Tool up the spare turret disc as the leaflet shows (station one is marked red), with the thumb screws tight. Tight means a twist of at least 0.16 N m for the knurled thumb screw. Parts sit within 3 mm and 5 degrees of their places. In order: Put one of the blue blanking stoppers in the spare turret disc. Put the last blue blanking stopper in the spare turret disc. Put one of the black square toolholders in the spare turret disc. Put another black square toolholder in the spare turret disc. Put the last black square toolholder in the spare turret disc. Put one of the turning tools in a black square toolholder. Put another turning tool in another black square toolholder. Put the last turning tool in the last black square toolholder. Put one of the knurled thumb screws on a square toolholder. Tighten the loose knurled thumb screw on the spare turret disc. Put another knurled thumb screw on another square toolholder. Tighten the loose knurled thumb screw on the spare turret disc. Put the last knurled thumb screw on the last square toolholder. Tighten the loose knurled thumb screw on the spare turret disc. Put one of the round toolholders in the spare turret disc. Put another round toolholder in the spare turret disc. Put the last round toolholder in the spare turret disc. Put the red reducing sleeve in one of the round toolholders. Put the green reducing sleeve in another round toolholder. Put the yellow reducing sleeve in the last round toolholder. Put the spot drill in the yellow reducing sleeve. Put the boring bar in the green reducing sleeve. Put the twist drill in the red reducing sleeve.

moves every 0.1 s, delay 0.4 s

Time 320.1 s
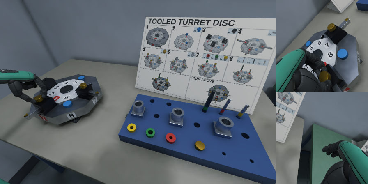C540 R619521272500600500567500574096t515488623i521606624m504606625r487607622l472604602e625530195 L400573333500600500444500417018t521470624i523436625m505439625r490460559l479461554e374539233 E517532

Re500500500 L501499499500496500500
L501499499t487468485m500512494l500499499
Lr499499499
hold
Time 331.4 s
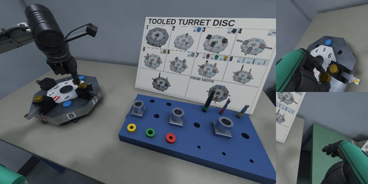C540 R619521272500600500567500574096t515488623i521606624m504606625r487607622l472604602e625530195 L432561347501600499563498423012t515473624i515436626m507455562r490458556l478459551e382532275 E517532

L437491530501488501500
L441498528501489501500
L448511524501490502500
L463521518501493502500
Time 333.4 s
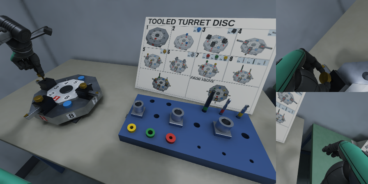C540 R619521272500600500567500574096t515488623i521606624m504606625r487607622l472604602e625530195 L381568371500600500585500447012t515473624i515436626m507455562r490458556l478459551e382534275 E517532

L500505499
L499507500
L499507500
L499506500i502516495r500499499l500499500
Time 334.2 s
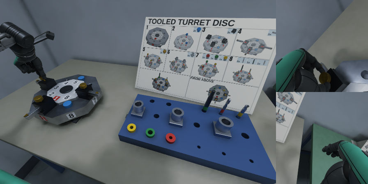C540 R619521272500600500567500574096t515488623i521606624m504606625r487607622l472604602e624530195 L381572371500600500585500447012t515473624i515437625m507455562r490458556l478459551e381534275 E517532

hold
hold
Lt501494499i501506499m500500501r500500501l500500501
Lt500504500i500496500m500500502r500501502
Lt500504500i500495500m500500503l500501502
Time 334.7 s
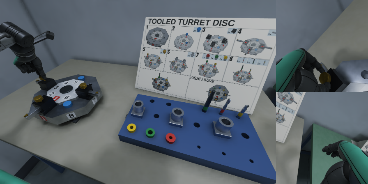C540 R619521272500600500567500574096t515488623i521606624m504606625r487607622l472604602e624530195 L381572371500600500585500447013t515473625i515436626m507455562r490457556l478458551e382534275 E517532

Lt500503500r500501502
Li500498500m500500502r500500502l501501502
Lm500501502r500500502
Lt500499500i500501500l501500502
Lt500495499i500505499m500500502r500500501
Lt501489498i501511498r500500501
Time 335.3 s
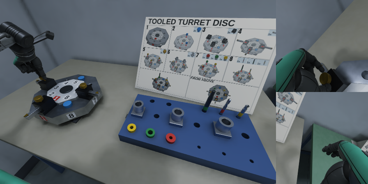C540 R619521272500600500567500574096t515488623i521606624m504606625r487607622l472604602e625530195 L381572371500600500585500447019t515477625i515432626m507455566r490458559l478459554e382534275 E517532

Lt501485497i502514497
Lt498486497i502513497
Lm500500501
Lt497486497i503512497r500500501
Lt496486498i504512497l500500501
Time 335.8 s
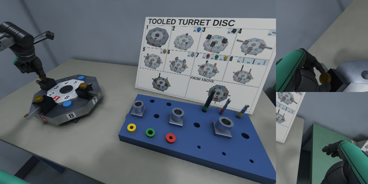C540 R619521272500600500567500574096t515488623i521606624m504606625r487607622l472604602e624530195 L381572371500600500585500447013t515474624i515437625m507456568r490458560l479459555e382534275 E517532

Lt496485497i505513496
Lt496484497i504513496
Lt498483497i503514496
Lt499483498i501514497
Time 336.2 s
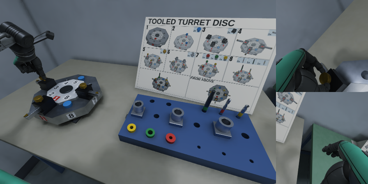C540 R619521272500600500567500574096t515488623i521606624m504606625r487607622l472604602e624530195 L381572371500600500585500447013t512474625i518437626m507456568r490458561l478459555e382534275 E517532

Li500513497
Lt496496500i503501500
Lt495499500i504498500
Lt496500500i504497500
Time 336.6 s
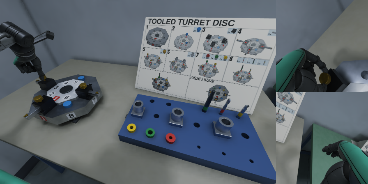C540 R619521272500600500567500574096t515488623i521606624m504606625r487607622l472604602e624530195 L381572371500600500585500447007t504471625i526441625m507456568r490458561l478459556e382534275 E517532

Lt500503500i500495500
Lt508507500i494493500
Lt514508500i488492500
Lt515507499i486494500
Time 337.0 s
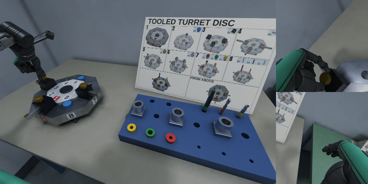C540 R619521272500600500567500574096t515488623i521606624m504606625r487607622l472604602e624530195 L381572371500600500585500447006t498469625i531441626m507456568r490458561l478459556e382534275 E517532

Lt510500499i490500499
L500500500t505493498i496508498
Lt502487498i500514498
Lt499486497i502514497
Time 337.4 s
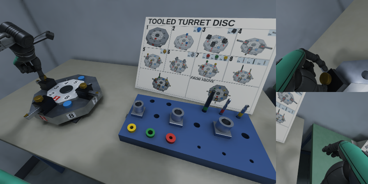C540 R619521272500600500567500574096t515488623i521606624m504606625r487607622l472604602e624530195 L381572371500600500585500447018t510476625i520432626m507456568r490458561l478459556e382534275 E517532

hold
Lt498487498i503512497
Lt498486497i504512496
Lt497485497i505513496
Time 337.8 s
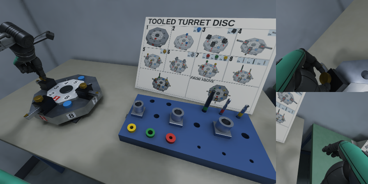C540 R619521272500600500567500574096t515488623i521606624m504606625r487607622l472604602e624530195 L381572371500600500585500447013t514474624i515437625m507456568r490458561l478459556e382534275 E517532

Lt497484497
Lt497483498i503514497
Lt499483498i502514497
Lt501483498
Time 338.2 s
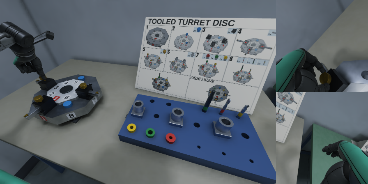C540 R619521272500600500567500574096t515488623i521606624m504606625r487607622l472604602e624530195 L381572371500600500585500447012t510474625i520438625m507456568r490458561l478459556e382534275 E517532

Lt497496500i503503500
Lt496498500i503500500
Lt496500500i505498500
Lt498502499i502496499
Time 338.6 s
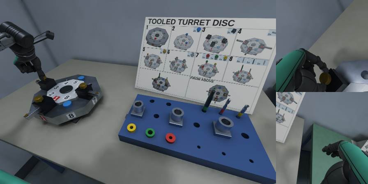C540 R619521272500600500567500574096t515488623i521606624m504606625r487607622l472604602e624530195 L381572371500600500585500447006t502469625i527442626m507456568r490458561l478459556e382534275 E517532

Lt504505500i496493500
Lt511508500i489492500
Lt515507500i486493500
Lt513503499i489498499
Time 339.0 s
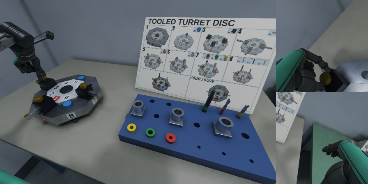C540 R619521272500600500567500574096t515488623i521606624m504606625r487607622l472604602e625530195 L381572371500600500585500447006t498469625i532440626m507456568r490458561l478459556e382534275 E517532

Lt507496499i494505499
Lt503489498i499512498
Lt502485498i501514498
Lt499487497i502512497
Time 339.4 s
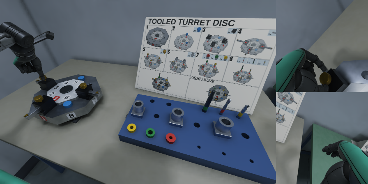C540 R619521272500600500567500574096t515488623i521606624m504606625r487607622l472604602e624530195 L381572371500600500585500447018t512476625i517432625m507456568r490458561l478459556e382534275 E517532

Lt498487497i503512497
Lt498486497
Lt497486497i504513496
Lt497484497i504513496
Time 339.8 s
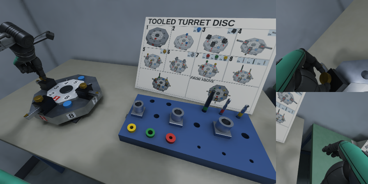C540 R619521272500600500567500574096t515488623i521606624m504606625r487607622l472604602e624530195 L381572371500600500585500447013t514474625i515437626m507456568r490458561l478459556e382534275 E517532

Lt497484497i504514496
Lt498483498i503514496
Lt500483498i501514496
Lt502483498i499513496
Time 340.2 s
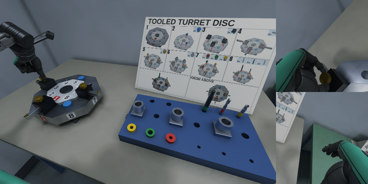C540 R619521272500600500567500574096t515488623i521606624m504606625r487607622l472604602e624530195 L381572371500600500585500447012t509473625i520438626m507456568r490458561l478459556e382534275 E517532

Lt497497500i503501500
Lt496500500i505498500
Lt497502500i504497500
Lt501504500i499494500
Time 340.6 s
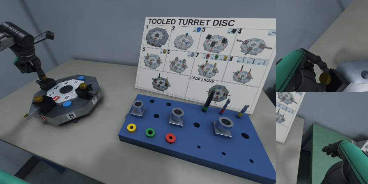C540 R619521272500600500567500574096t515488623i521606624m504606625r487607622l472604602e624530195 L381572371500600500585500447005t502469625i527442625m507456568r490458561l478459556e382534275 E517532

L500500500t509507500i492492500
Lt514508500i486493500
Lt514506499i487495500
Lt509499499i492502500
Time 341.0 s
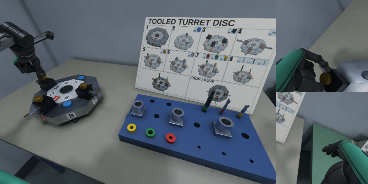C540 R619521272500600500567500574096t515488623i521606624m504606625r487607622l472604602e625530195 L381572371500600500585500447008t498470625i531439625m507456568r490458561l478459556e382534275 E517532

Lt504491498i497509498
Lt502486498i501514497
Lt499486498i502513497
hold
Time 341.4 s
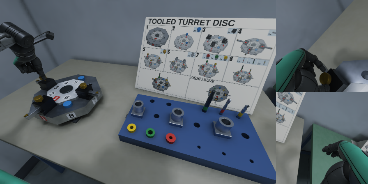C540 R619521272500600500567500574096t515488623i521606624m504606625r487607622l472604602e624530195 L381572371500600500585500447018t514477624i516432626m507456568r490458561l478459556e382534275 E517532

Lt498487497i503512497
Lt497486497i504512497
Lt496485497i504513496
Lt497484497i504513496
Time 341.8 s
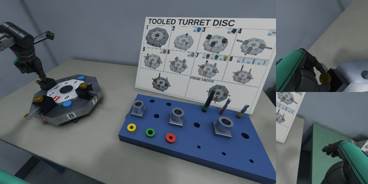C540 R619521272500600500567500574096t515488623i521606624m504606625r487607622l472604602e624530195 L381572371500600500585500447013t514474625i516437625m507456568r490458561l478459556e382534275 E517532

Lt498483497i503514496
Lt500483498
Lt501483498i499513496
Lt497496500i503502500
